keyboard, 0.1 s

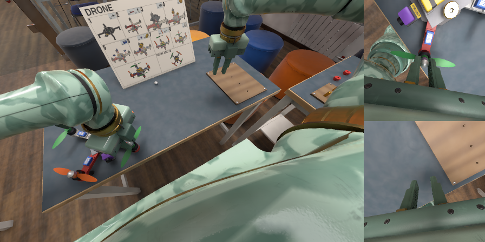R 147 314 408, 0 100 0, 99 0 13, 26. L -160 351 125, 0 100 0, 24 0 97, 17. Base. Head -29 60. Camera 435, 0 87 50, 100 0 0

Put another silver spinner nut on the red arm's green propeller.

L> e4 x6
